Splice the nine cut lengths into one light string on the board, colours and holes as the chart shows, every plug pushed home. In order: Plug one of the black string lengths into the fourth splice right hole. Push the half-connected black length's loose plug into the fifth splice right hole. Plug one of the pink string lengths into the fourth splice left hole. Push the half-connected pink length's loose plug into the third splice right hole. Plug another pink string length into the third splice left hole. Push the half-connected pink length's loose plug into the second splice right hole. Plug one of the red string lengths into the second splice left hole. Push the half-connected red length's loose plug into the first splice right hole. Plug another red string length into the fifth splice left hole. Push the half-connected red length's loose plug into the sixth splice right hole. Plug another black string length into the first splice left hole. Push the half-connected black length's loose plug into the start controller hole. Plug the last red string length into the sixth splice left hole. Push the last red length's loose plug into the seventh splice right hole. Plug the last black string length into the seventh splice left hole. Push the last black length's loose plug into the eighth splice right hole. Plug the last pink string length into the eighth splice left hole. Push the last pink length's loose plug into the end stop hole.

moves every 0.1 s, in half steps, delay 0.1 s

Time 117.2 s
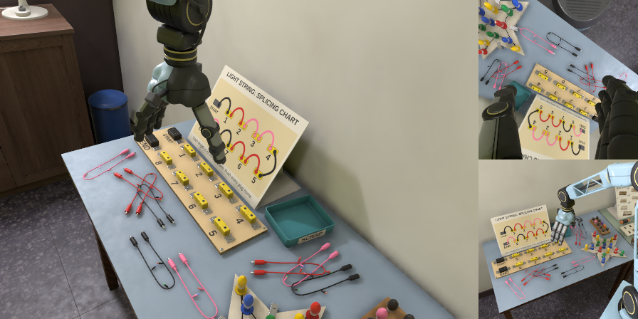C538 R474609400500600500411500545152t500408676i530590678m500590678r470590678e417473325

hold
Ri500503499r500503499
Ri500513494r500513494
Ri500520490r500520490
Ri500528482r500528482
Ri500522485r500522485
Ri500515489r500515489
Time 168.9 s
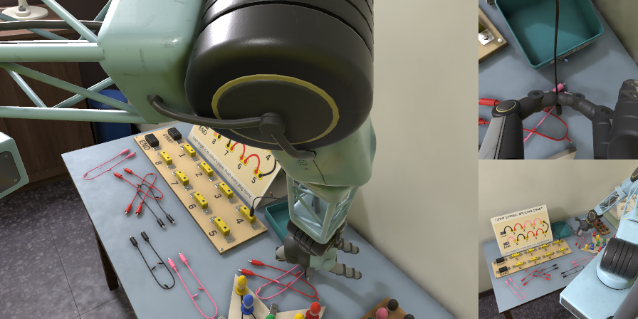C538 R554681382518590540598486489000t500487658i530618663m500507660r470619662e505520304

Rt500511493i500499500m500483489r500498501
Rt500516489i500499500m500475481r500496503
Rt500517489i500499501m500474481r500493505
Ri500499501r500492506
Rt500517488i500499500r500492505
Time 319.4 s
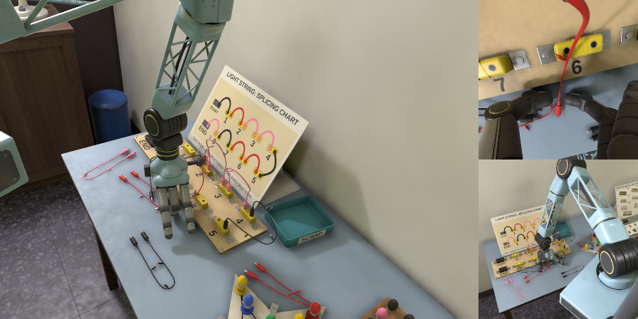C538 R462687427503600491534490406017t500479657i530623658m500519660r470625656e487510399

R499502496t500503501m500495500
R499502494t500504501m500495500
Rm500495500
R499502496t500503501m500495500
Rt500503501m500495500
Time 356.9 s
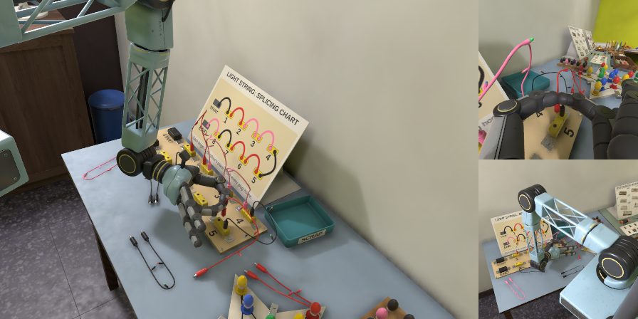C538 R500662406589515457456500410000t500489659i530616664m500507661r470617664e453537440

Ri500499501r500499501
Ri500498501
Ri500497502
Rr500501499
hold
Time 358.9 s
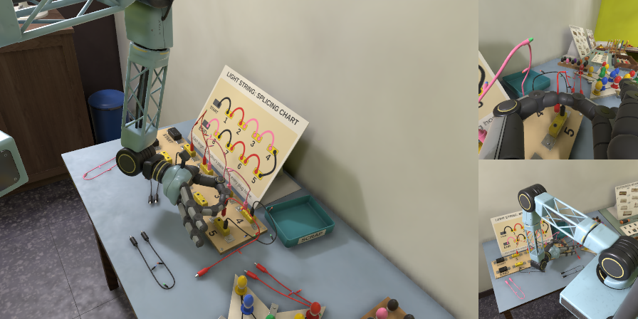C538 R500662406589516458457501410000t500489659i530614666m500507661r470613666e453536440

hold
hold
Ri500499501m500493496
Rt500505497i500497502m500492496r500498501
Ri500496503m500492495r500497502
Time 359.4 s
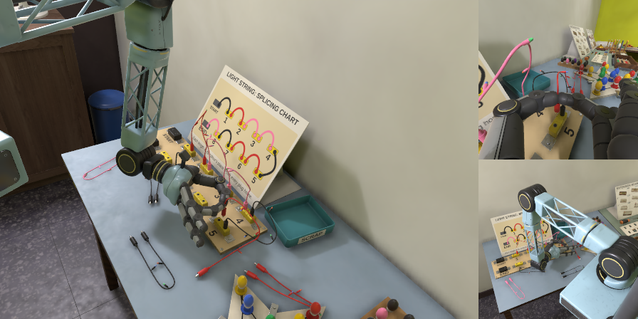C538 R500662406589516458457501410000t500489659i530613666m500507661r470613666e453536440

Rt500506497i500496503m500491495r500496502
Rt500506496i500495503m500490494r500495503
Rt500507496m500489494r500495503
Rt500505496m500492495r500496502
R498500500t500504497i500501499m500494496r500501500
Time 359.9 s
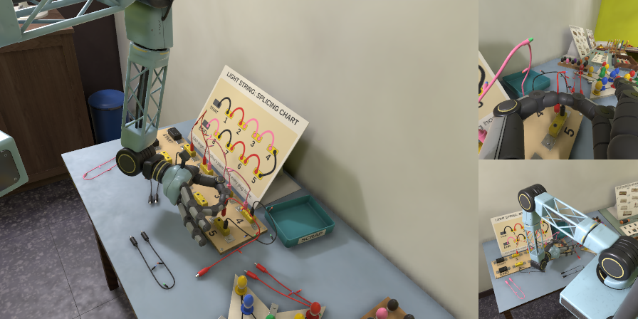C538 R500662406589516458457501410000t500489659i530607670m500507661r470606670e453536440

R493504506i500503498r500504498
R488508509i500505497r500505497
R486510509r500504497
R488510509i500503498
R491512506
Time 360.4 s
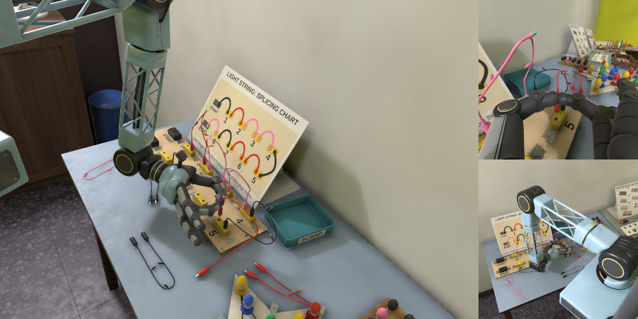C538 R498664408589516458457501410000t500489659i530611668m500508661r470611668e451538441

R495512503i500502499r500502499
hold
hold
hold
R500500500i500500499
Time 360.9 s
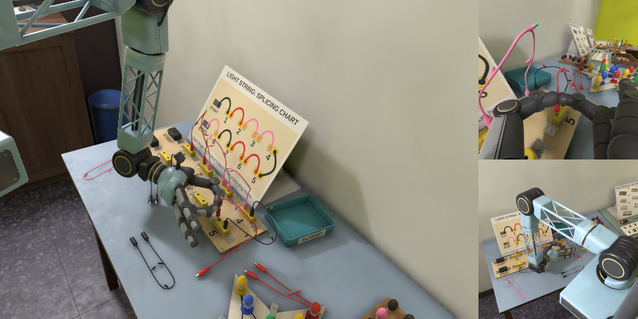C538 R497666409589516458457501410000t500489659i530613666m500508661r470613666e450540442

Ri500501499
Ri500500499
hold
hold
hold
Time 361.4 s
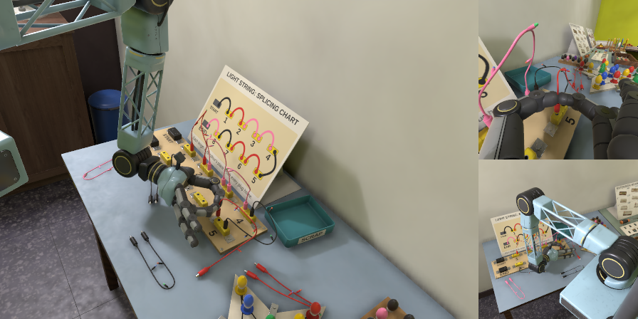C538 R497666409589516458457501410000t500489659i530613666m500508661r470613666e450540442

R500502500
R502504498
R502506498
R504506499
R504504499
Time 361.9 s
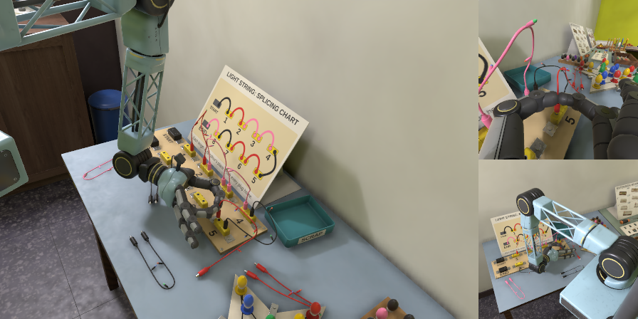C538 R497667408589516458457501410000t500489659i530613666m500508661r470613666e450541442

R503504497
R503504497
R504506499
R502506500
R502506498
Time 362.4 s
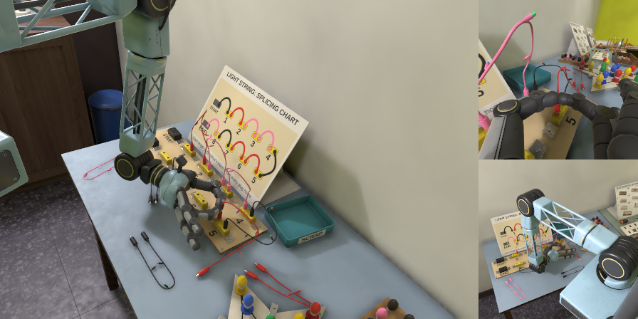C538 R498668408589516457457501410000t500489658i530613666m500508661r470613666e451542442

R500500500
Ri500501500r500501499
hold
Ri500501500
hold
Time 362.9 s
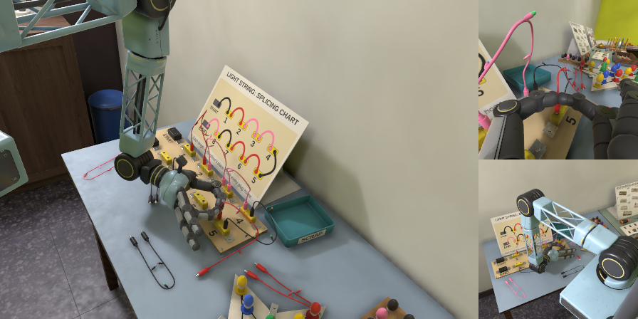C538 R498668408589516458457501410000t500489658i530614665m500508661r470614666e450542442

hold
hold
R498502498
R496506499i500499500r500499500
R496510501
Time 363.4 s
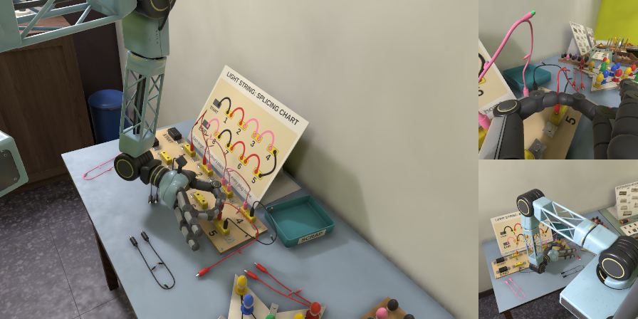C538 R498668408589516458457501410000t500489658i530614665m500508661r470614665e450542442

R498512500t500505497i500499501m500492496r500499501
R500514500i500499501
R500514500t500506497m500491495r500499501
R500514500t500506496m500490494
R500510500t500507496m500489494
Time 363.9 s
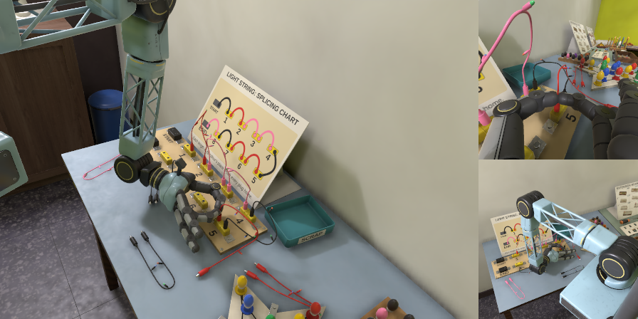C538 R498671408589516458457501410000t500489659i530612667m500508661r470613666e450545442

R500512498
R500514498t500508495m500488493r500499500
R500500500500500500500i500499501m500487492r500499501
hold
Rt500509494i500498501m500486491r500499501
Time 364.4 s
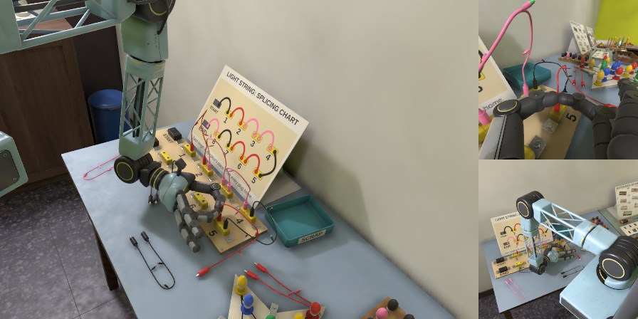C538 R498670408589516458457501410000t500489659i530612667m500508661r470611667e450545443

hold
Rt500510494i500497501m500484491r500497502
hold
Rt500511493i500498502m500483489r500497502
R500502498t500508494i500502499m500487491r500501499
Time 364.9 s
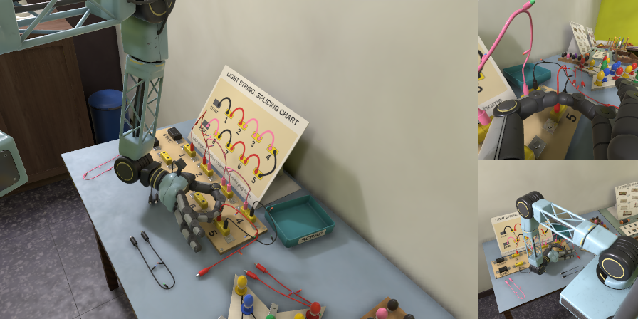C538 R498670408589515458457501410000t500489659i530608669m500507661r470609669e449545443

Rt500499497i500509495m500499496r500509494
Rt500491500i500514489m500509499r500515489
Rt500490501i500513489m500512500r500514489
Rt500489501i500505496m500513501
Rt500495500i500506494m500507501
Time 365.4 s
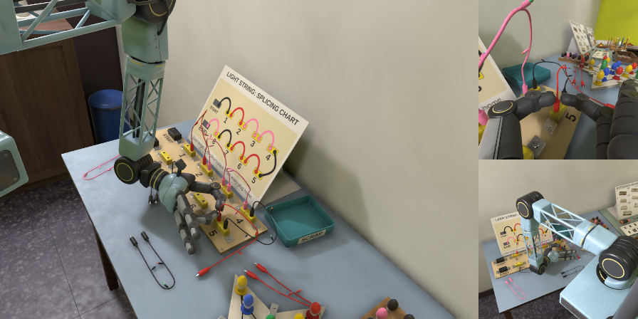C538 R498671408589515458457501410010t500482658i530619662m500516660r470622659e449545443

Ri500504497m500502500
Ri500504496
hold
hold
R497496503
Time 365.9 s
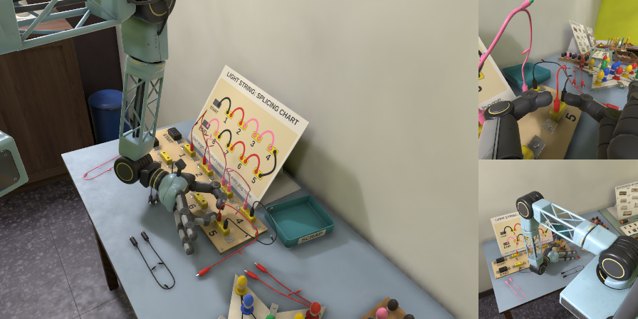C538 R498671408589515458457501410018t500478658i530624657m500520660r470624657e449545443

R489492504
R477484509501500504500
R466474515501500506500
R456464522505500513500e494438499
R444454526510500520500e504410489
